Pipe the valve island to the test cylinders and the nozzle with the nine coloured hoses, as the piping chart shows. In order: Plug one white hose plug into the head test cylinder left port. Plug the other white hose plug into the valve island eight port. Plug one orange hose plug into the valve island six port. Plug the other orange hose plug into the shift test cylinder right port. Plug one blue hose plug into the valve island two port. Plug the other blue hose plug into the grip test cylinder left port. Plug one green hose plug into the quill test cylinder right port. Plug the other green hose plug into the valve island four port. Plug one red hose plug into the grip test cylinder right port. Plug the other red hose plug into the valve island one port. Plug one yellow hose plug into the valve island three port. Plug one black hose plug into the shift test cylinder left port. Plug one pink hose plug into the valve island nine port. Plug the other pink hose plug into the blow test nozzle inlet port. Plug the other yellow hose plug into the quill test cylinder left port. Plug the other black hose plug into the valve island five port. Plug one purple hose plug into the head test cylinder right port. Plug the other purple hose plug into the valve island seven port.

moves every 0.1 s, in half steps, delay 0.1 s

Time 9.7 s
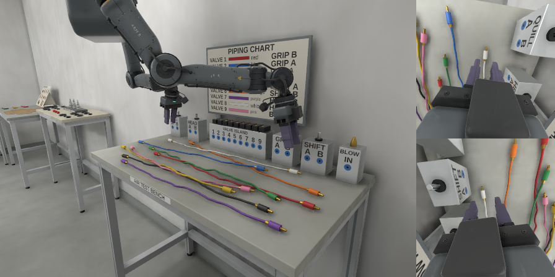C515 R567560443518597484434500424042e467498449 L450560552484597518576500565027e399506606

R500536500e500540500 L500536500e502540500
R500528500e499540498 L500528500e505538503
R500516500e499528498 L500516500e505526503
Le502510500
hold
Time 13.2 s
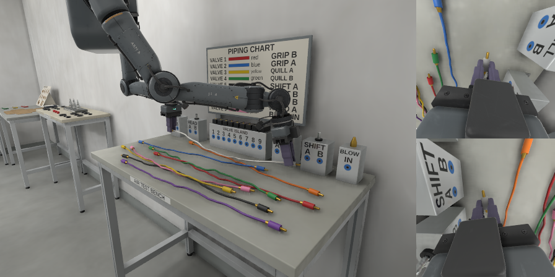C515 R566574442521597487447500415014e465510448 L452568552496600505571500570014e390516606

R475454519500454500500 L516478492501542494500
R468466529501454502500 L514490495507550498500
R460480540501454502500 L511496498509554498500
R458490546500454500500 L511496498508554500500
R458496546500454500500 L511498496508554500500
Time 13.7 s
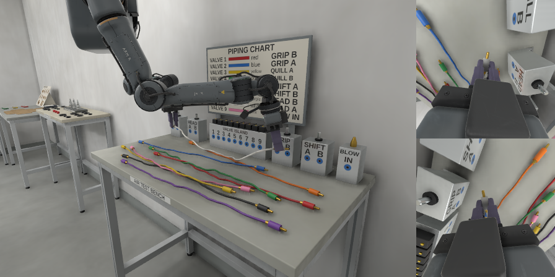C515 R557564450524597497488500401014e454516450 L456564551503600509594494533014e393515610

R460498546502456500500 L512498495508552500500
R460500548501456502500 L514498495509552498500
R458502548501454502500 L511500496509554498500
R458500548502454500500 L511500496508554500500
R458500548500456500500 L511500496508552500500
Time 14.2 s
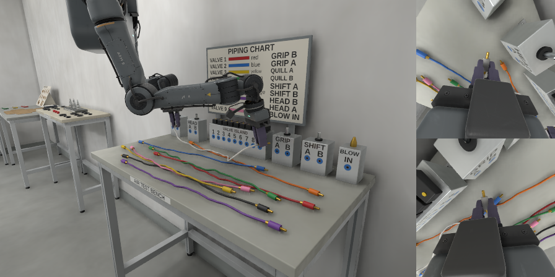C515 R545563463522597508532501405014e444519458 L459564550510599514598493481014e398514612

R458502546500454500500 L514502495509552498500
R460504546502456500500 L513504497509554498500
R467508544501462502500 L511504498508552500500
R477516536500472502500 L513506499508546500500
R491526529500484500500 L520518501504530499500
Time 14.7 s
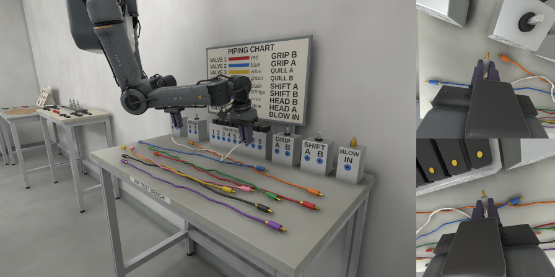C515 R535565475517597517566501425014e438520468 L462564549518597516576496436014e400513614

R503534523 L523532506502512500500
R508534516 L519538509
R510528511 L514532510
R504516507 L508518508
hold
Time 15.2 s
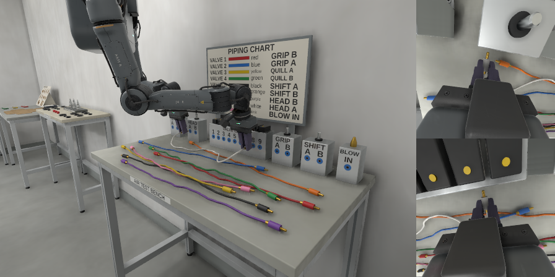C515 R536573480516597517570501428014e438520465 L467572551519597516570498429014e400514612

R500500500 L500500500
hold
hold
hold
hold
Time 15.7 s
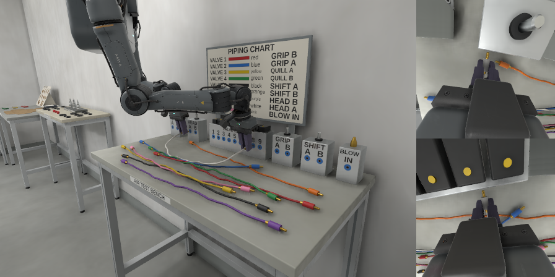C515 R536573480517597517569501428014e438520465 L468573551519597516570498429014e399514612

hold
hold
R505498505 L507500506500502500500
R512498511 L512500511500502498500
R513498513 L514500511
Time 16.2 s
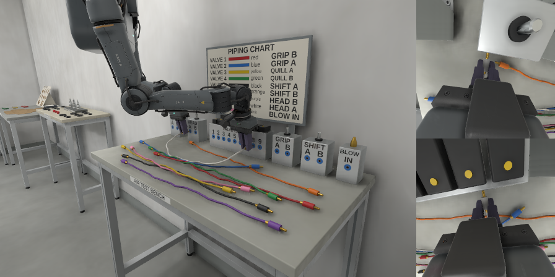C515 R536573481517597517569501428014e439520465 L468573552520597516569497428014e399514612

R511498513 L512500511
R510498511502500499500 L512500511
R513498513 L513500513
L513500513
L512500511
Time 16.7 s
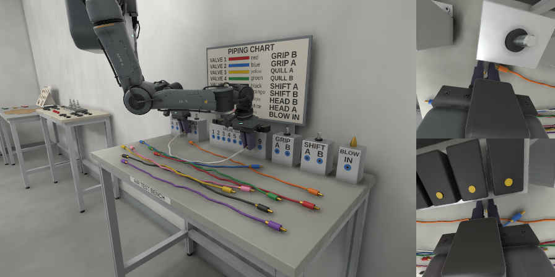C515 R539573483517597518569501428014e441519465 L470573554520597515569497428014e397515611

hold
hold
R511494513 L513498513503498497500
R518494521503500497500 L522496522
R524492530506498493500 L530496530503498495500
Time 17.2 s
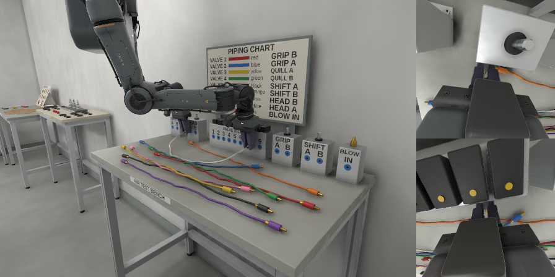C515 R539573484516597518569501428014e442519465 L471573554520597516569497428014e398514611

R529488536 L537494536506498493500
R530488538506498493500 L538494538
R524490530 L530494530
R513494515505498497500 L517498516503500497500
R502498500502500500500 L504500501500500500500
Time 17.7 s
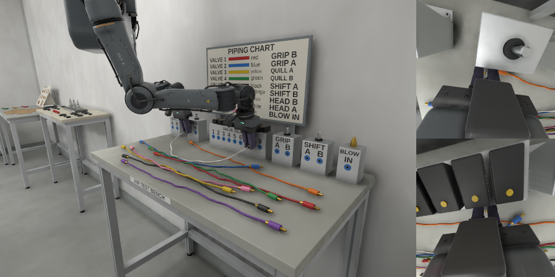C515 R540573485517597518569501428014e444519464 L472573555520597515569497428014e397515610

R497500495500500500500 L497502495500502500500
R495502495500500500500 L496502493500502500500
R498500500 L499502498
R503500505500500500500 L503500503500500500500
R503498505 L505500503
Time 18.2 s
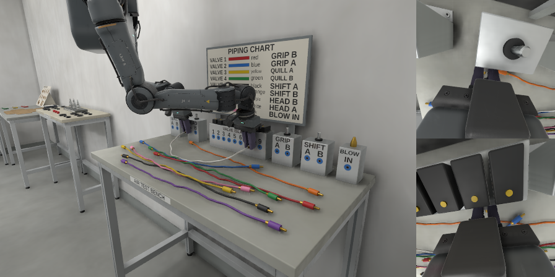C515 R540573485516597518569502428014e443519465 L472573555520597515569497428014e397515610

hold
hold
L502500500
hold
hold
hold
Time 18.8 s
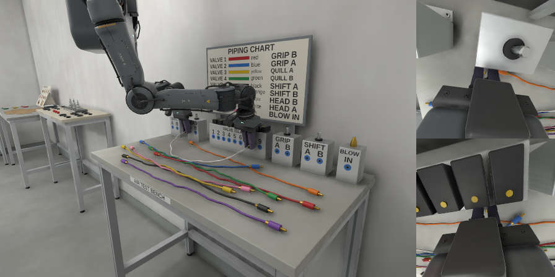C515 R540573485516597518569502428014e443519464 L472573555520597515569497428014e397515610

hold
hold
hold
hold
R501498502502500499510 L502500500500500500510
R501498502502500499507 L502500500500500500507
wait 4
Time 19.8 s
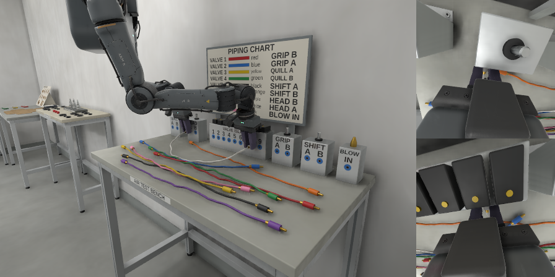C515 R540572485517597518569502428021e443519465 L472573555520597515569497428021e397515610

R499498498 L496498499
R496482493498504501500 L495486497
R492464484498510501506 L493474494500496500500
R491454467500526500500 L492472492500480500500
R497454446500542500500 L488476491500466500500
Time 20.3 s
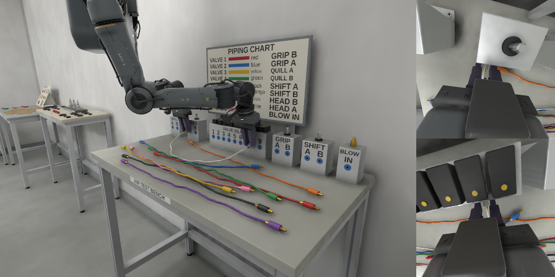C515 R539568483517597517567501426021e442519466 L471570554520597516570497429021e398514611

R517472428500550502500 L488480489500458502500
R538492419500554500500 L491480487500456502525
R547500415498556500500 L498484481500456500500
R543504414498554500500 L501490478500456502500
R545504414498554500500 L506498477500456502500
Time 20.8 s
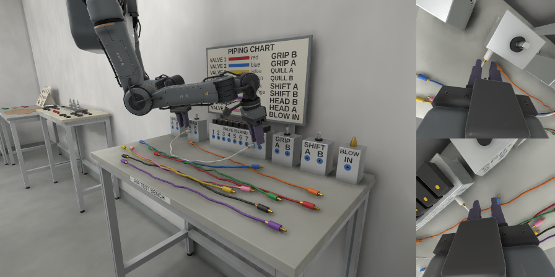C515 R545562464522597507525501403027e443519459 L469564551512597521592497460021e406515609

R543502414498554500500 L509504478500456502500
R545500416500554500500 L513508480500456502500
R545502416500554500500 L513508480500456500500
R543504416498554500500 L513510480502456500500
R541506415498554500500 L513510479500456502500
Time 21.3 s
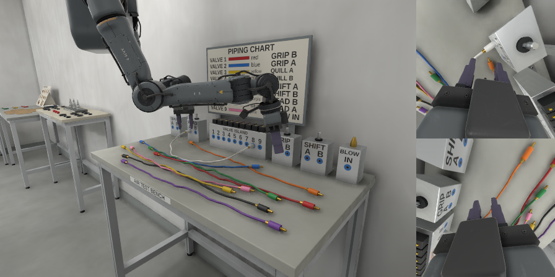C515 R558563440523597495473501404027e455515448 L471565545501597524600499502046e413518600

R539510415498554500500 L513510479500456502500
R536514416498554500500 L513510480500456500500
R535518422498550500500 L513508480500458500500
R529518431498544500500 L510508482500462500500
R520512449500532500500 L510506486500472500500
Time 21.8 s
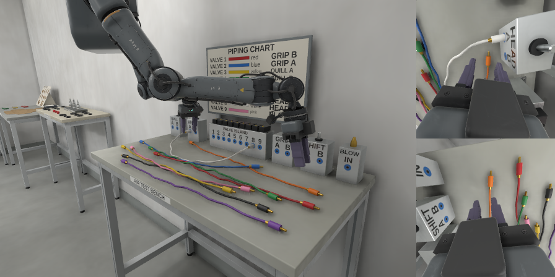C515 R568567417517597483429500429027e470506440 L475568539490597522590500543046e418519590

R511508470500520500500 L504504493500482500500
R505506487 L500502498
R500502498498502500500 L500500500500498500500
hold
hold
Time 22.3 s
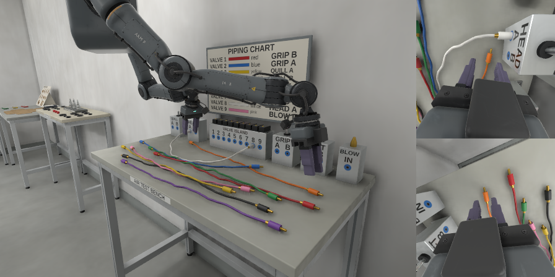C515 R571569409513597480418499443027e477500439 L476569537487597520582500557046e420519587

hold
hold
hold
R500520498 L500518500500504500497
R500540498500498498500 L500538500500506500497
R500548498 L498550500500506502500
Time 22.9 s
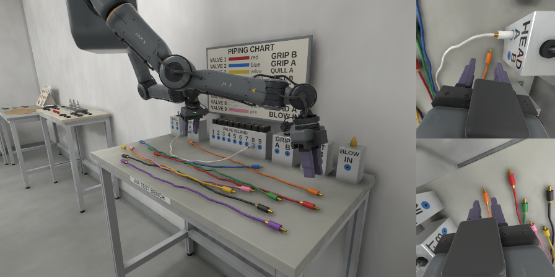C515 R571572409513597480418499443027e478499439 L476571537487597520583500555046e419520587

R502550499500496500500 L498552501500506500500
R502544499 L499546504
R500534500 L499534506
R500520502 L497518503498500500500
L498506501
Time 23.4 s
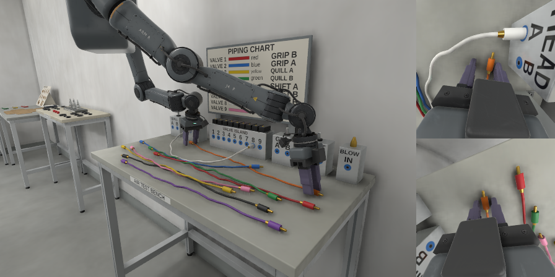C515 R571583408514597480419500441027e483494439 L476583538487597521585500553043e416521583

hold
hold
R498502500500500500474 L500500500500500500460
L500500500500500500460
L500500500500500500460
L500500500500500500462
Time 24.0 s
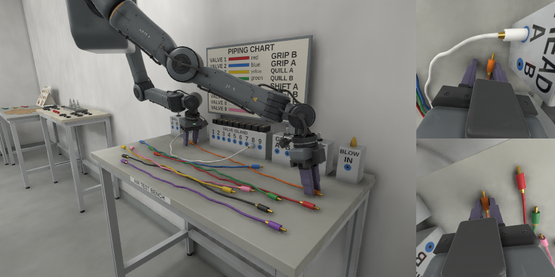C515 R571583408514597480419500441015e483494439 L475583538487597520585500553032e415521583

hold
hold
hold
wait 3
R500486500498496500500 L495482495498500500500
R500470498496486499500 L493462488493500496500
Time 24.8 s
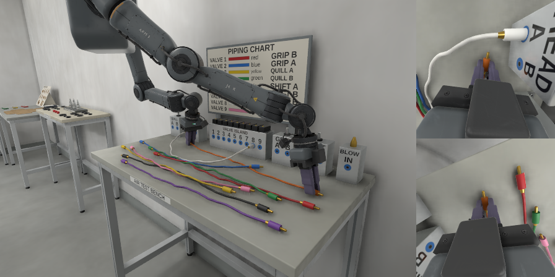C515 R571583408514597480419500441014e483494439 L475583538487597520585500553014e415521583

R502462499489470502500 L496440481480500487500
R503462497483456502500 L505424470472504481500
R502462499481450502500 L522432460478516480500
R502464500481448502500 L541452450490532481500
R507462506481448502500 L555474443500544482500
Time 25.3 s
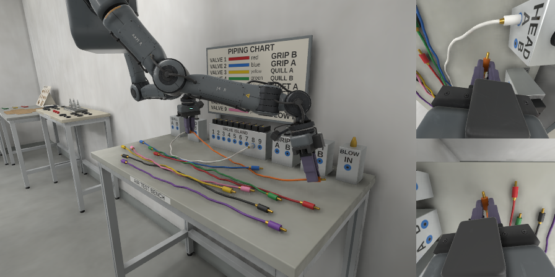C515 R572573408522594474445490417014e473502436 L478566530502600503589497545014e410521586

R507464512481448502500 L562488445505548481500
R506470520481448502500 L562496445505550479500
R506476526481448502500 L560500446505550479500
R507484530481448502500 L558500446507548481500
R509488533484448500500 L561498445507548481500
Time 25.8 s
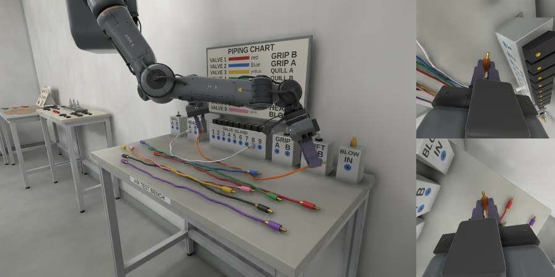C515 R574564413534589471492472404014e465506430 L494564515522597503598478499014e421520579

R508494537483448502500 L561498443507550481500
R508498537481448502500 L559498444507550481500
R509500539481448502500 L561498445505550479500
R510502537481448502500 L559500444505548481500
R510506535483450502500 L555504451506544483500
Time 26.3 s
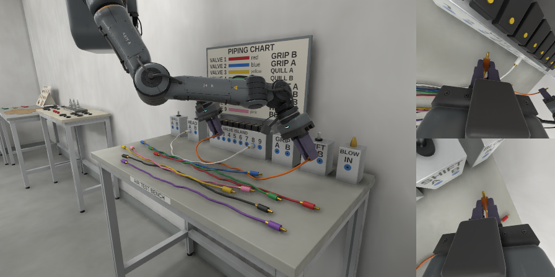C515 R576563424547585475539455419014e462506424 L511564499539592495580463454014e431517572

R513510532484454500500 L551510459504540484500e532486487
R518522529490470500500 L543524475502524490500e526488488
R521532525496488501500 L535532492501508496500
R523534518500496500500 L527536500
R520532509 L521532505498500500500
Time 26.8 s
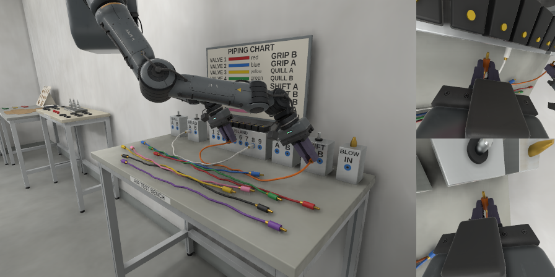C515 R580569432552583481560449439014e465504423 L523569492546588488563458435014e438514566

R512520503 L511520505
hold
hold
hold
hold
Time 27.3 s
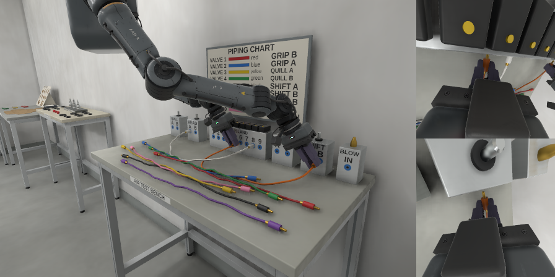C515 R583573432553583482560449438014e468503426 L525573492546588487563458435014e439513565

hold
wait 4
L503498503
L508498508502500499500
L512500511
L512500511
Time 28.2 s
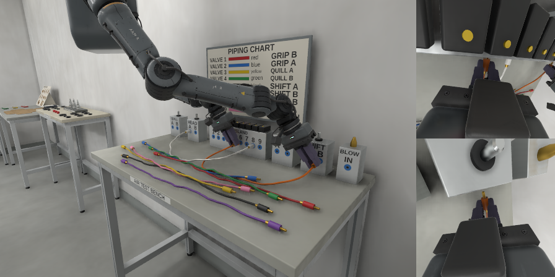C515 R583572432553583482560449438014e468503426 L526573493546588488563458435014e439513565

L512500511
L513500513500498500500
L513500513
L510500511
hold
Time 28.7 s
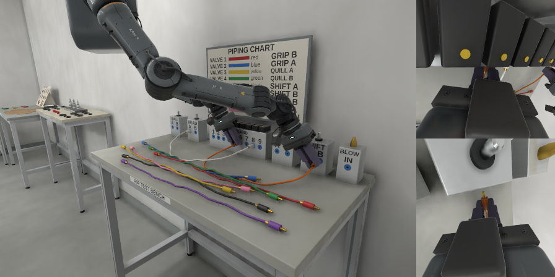C515 R582573432553583482560449438014e468503426 L528573495545588487563458435014e440513565

hold
L513500515502498499500
L519500525502496499500
L527500533505494497500
L531500540505492495500
L528498538
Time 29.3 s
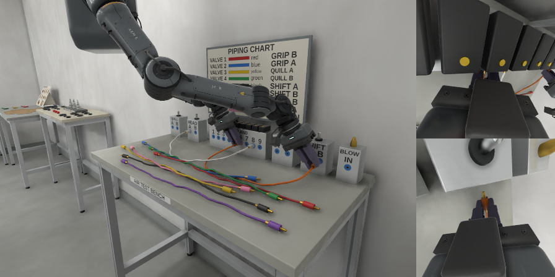C515 R582573431552583481560449438014e468503426 L529573496546588488563458435014e440513566

L527498535505494497500
L514500518502496499500
L502500500500500500500
L495500495
L494500492500500500500
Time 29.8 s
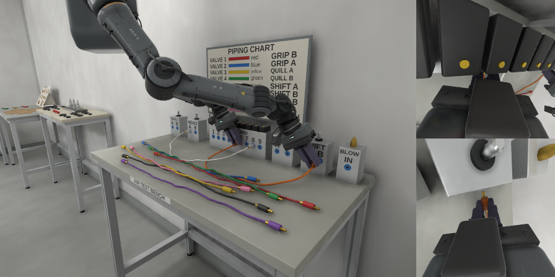C515 R583572433553583482560449438014e468503426 L529573496545588487563458435014e439513565

L499500498500500500500
L503500505500500500500
hold
hold
hold
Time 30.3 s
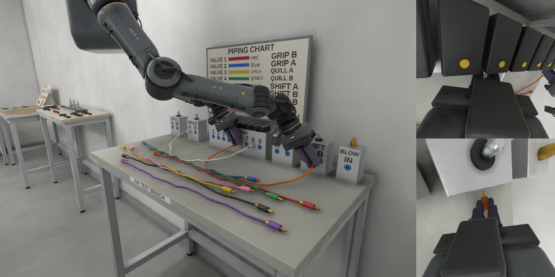C515 R583573432553583482560449438014e468503426 L529573496545588487563458435014e440513565

hold
hold
L501500502500498500510
L503500503500498500506
hold
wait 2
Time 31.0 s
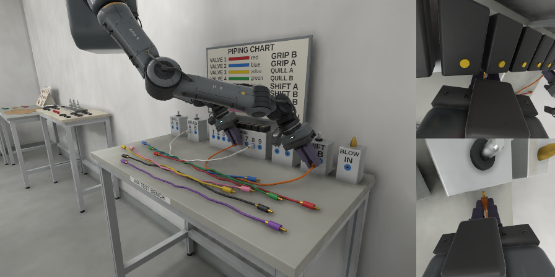C515 R582573432553583482560449438014e468503426 L529573496545588487563458435014e440513565

L500500500
hold
L492488500500502500500
L482472500500502500531
L461456491
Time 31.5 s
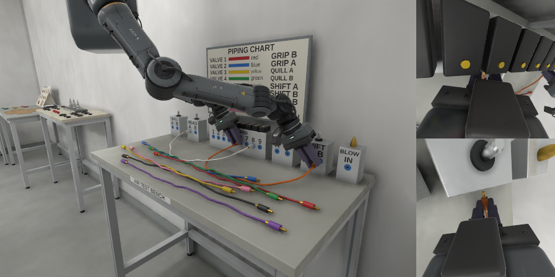C515 R583572432553583482560449438014e468503426 L529572496546588487563458435020e439513566

L439442479e484510523
L426438466
L421446459
L432460459
L454474470
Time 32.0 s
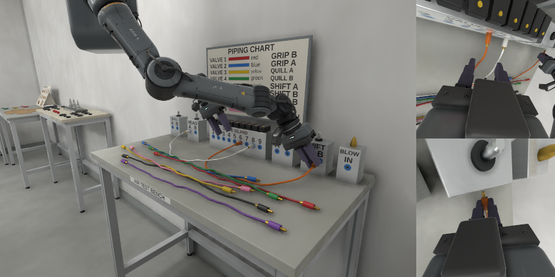C515 R583572432553583482560449438014e468503426 L512557490546588487563458435051e435515571

L475486484
hold
hold
hold
hold
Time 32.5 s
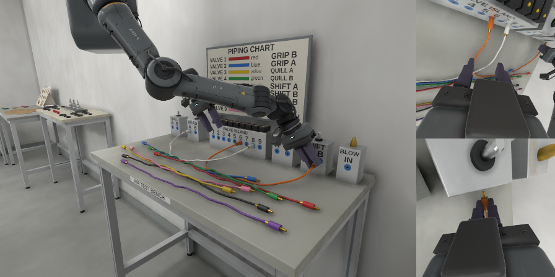C515 R583572432553583482560449438014e468503426 L506553486546588487563458435051e436515570

R491488494504508501500
R481472483508516502500
R466460461514528503500
R454458442521538507500
R442476423525546508500
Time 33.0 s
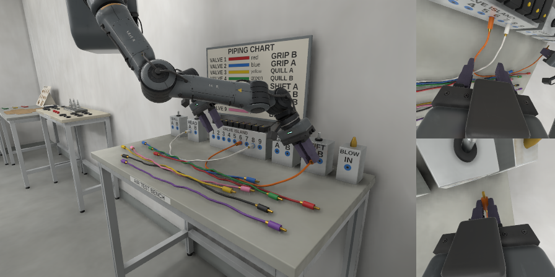C515 R578567428549585480552453428014e464505424 L506553486545588487563458435051e436515570

R437498409525550508500
R434510406525550506500
R436512405525550506500
R436512405525550508500
R438512407525548508500
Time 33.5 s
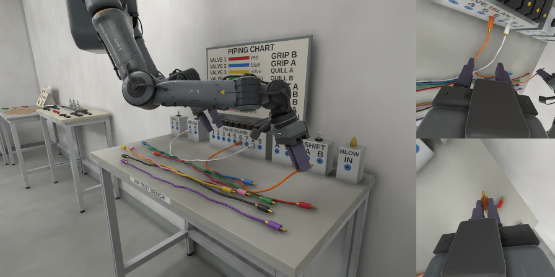C515 R562565404535592483514477404014e454511426 L506553485545588487563458435051e436515570

R439512411525548508500
R445512419523544508500
R460520437516534504500
R473530457510522502500
R483542477
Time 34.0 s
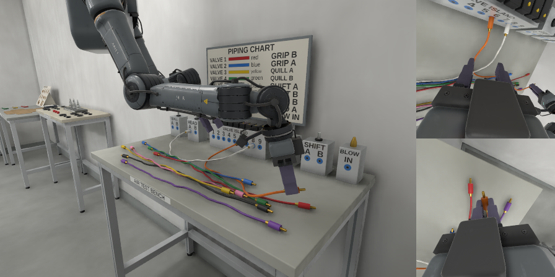C515 R546569381524597492474498403014e455511427 L506553485545588487563458435051e436515570

R492548490502502500500
R499546498
R502538499
R502520500498500500500
R500506500
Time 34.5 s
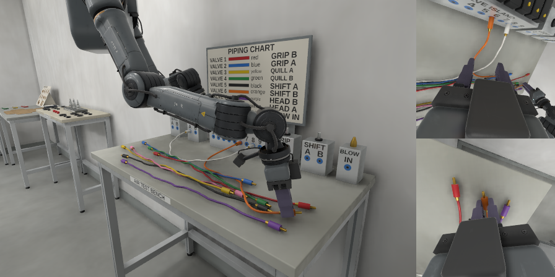C515 R544581378523597493470500405014e455509424 L506553486545588487563458435051e436515570

hold
hold
hold
hold
R500500502500500500510
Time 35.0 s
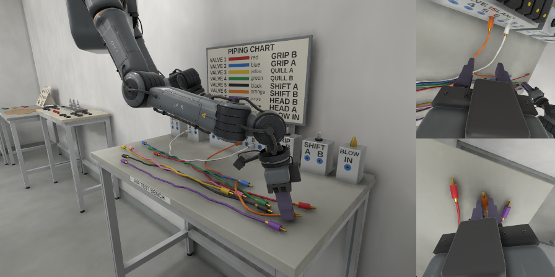C515 R544582378523597492470500405014e455509423 L506553485545588487563458435051e436515570

R500500502500500500507
hold
hold
R498492500
R496480501
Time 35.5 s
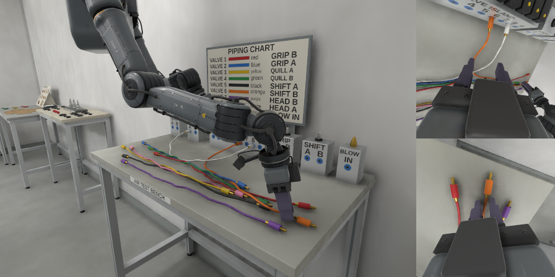C515 R544582378523597492470500405021e455509424 L506553486545588487563458435051e436515570

R498464501500500500540
R502450499502500500540
R505448497502500500540
R504460499500500500540
R502478500500500500540
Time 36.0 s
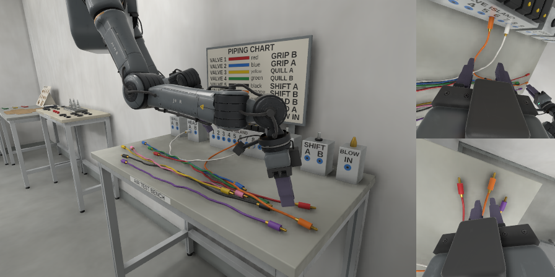C515 R544571378523597493470500405021e455510426 L506553485545588487563458435051e436515570

R500492500500500500540
hold
hold
hold
hold
